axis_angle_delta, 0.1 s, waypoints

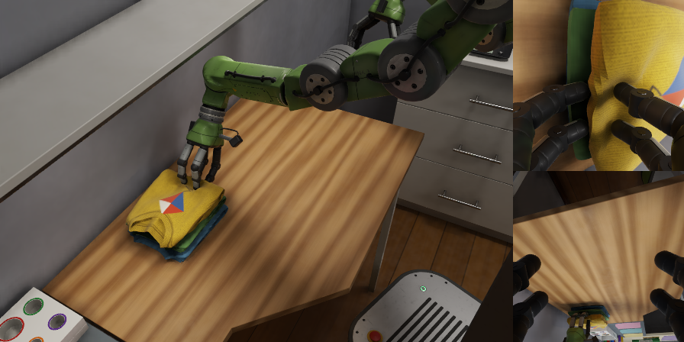R 511 -167 181, -4 53 -85, -100 -8 0, 95, tips 18 -56 147, 18 55 147, -18 55 147, -18 -55 147. L 543 424 58, -18 55 -82, -26 77 58, 19, tips 18 20 147, 18 -15 146, -18 -16 146, -18 19 147. Base. Camera -162 801 802, 57 -46 -68, -65 -75 -4

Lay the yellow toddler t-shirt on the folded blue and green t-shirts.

right position: 0.0 0.0 0.0; rotation: -0.10 0.11 0.99 0.1; gripper: 9.5; thumb: 0.0 0.0 0.0; index: 0.0 -0.1 0.0; middle: 0.0 0.0 0.0; ring: 0.0 0.1 0.0
left position: 0.0 0.0 0.0; rotation: -0.99 0.07 0.16 0.3; gripper: 4.1; thumb: 0.0 0.4 0.0; index: 0.0 -1.9 0.2; middle: 0.0 -1.8 0.2; ring: 0.0 0.4 0.0
base: 0.0 0.0 0.0
